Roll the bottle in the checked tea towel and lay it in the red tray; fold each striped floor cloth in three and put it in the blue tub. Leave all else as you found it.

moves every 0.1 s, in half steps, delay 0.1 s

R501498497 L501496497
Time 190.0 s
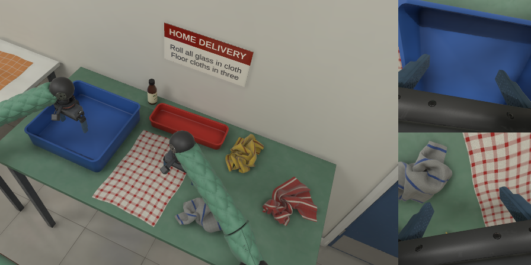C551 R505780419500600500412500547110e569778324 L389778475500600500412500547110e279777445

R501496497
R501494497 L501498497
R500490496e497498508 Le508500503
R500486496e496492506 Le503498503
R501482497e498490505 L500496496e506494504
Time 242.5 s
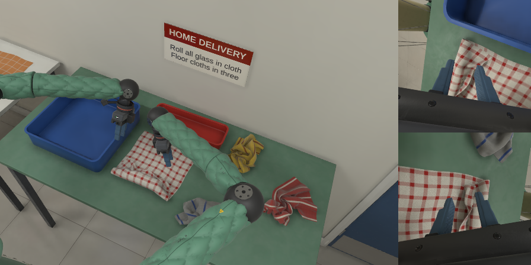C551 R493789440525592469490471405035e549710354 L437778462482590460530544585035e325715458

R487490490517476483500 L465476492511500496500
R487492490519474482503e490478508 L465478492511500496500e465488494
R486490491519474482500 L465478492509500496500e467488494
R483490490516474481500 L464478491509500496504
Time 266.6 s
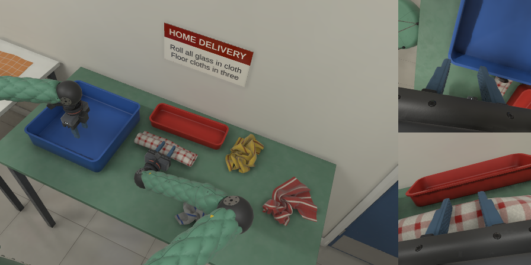C551 R491807478542510590591500458044e547733356 L403765456500600500534500594046e278707444

R513500523
R513500523
R514500525
R513502523
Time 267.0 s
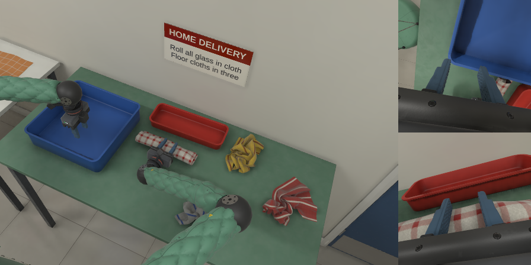C551 R493807483542510590591500458044e546733357 L403765456500600500534500594046e278707444

R511502523e483504517
R514502525
R514504525
R514504525
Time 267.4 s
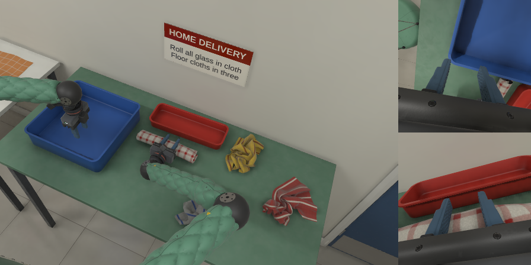C551 R496807489542510590591500458044e544733359 L403765456500600500534500594046e278707444

R513504523
R513504523
R510504515
R507504508
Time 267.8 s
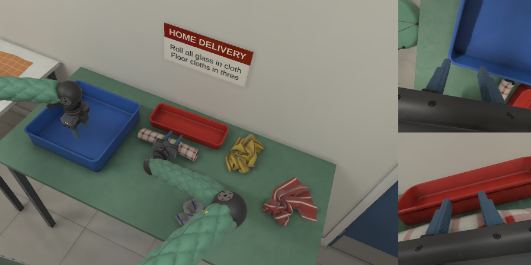C551 R499807495542511590591500458044e543734361 L403765456500600500534500594046e278707444

hold
hold
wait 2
R500498496
R500490496501502502503
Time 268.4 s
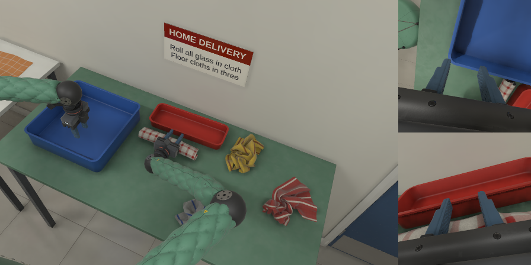C551 R499808496542511590591500458044e542734361 L403765456500600500534500594046e278707444

R500478496500504506500e494496507
R500466496499506509506e496486506
R500460494500508511500
R499466492499510513500
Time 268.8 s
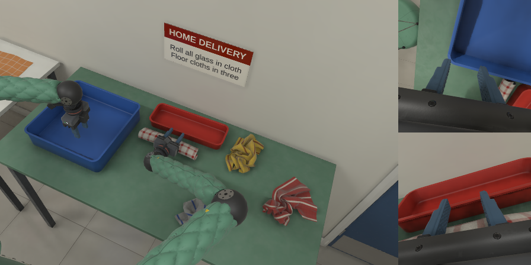C551 R500804496544513589589503455050e543731361 L403765456500600500534500594046e278707444

R499474492497512520500
R501480491496516527504
R503486490496518529500
R500488489496520529500
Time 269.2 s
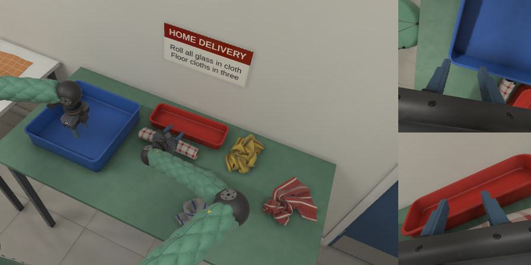C551 R499799495549522584584515447054e544730360 L403765456500600500534500594046e278707444

R499490487495520530500
R497488488495520530505
R497488486496518529500
R495490487496520529500e490510508
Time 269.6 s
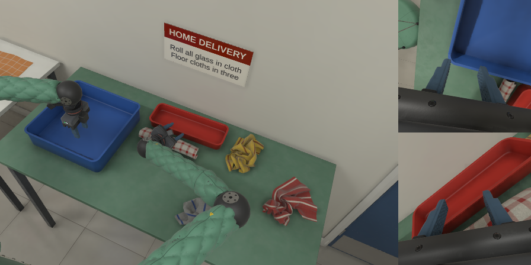C551 R499797493555536576570530435059e545732359 L403765456500600500534500594046e278707444

R497494486494520528500
R495494487495520530504
R494498485496518529500
R495496487496518529500
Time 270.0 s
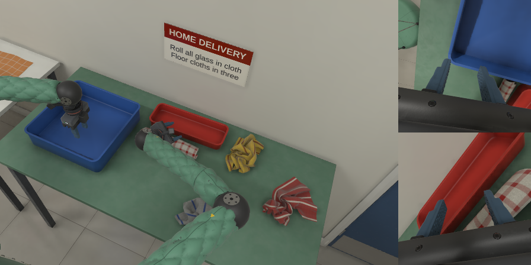C551 R498796490556551566551541425063e544733359 L403765456500600500534500594046e278707444

R495498487495518530500
R494500485495520530503
R494502485496520527500
R495502487496520529500
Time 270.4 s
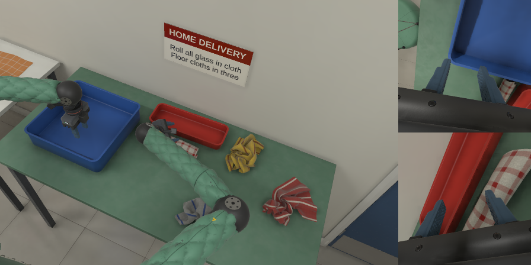C551 R497796488551564557531548418066e545737358 L403765456500600500534500594046e278707444

R495504487496518529500
R495506487495518530503
R493506488495518530500
R492506486496520529500
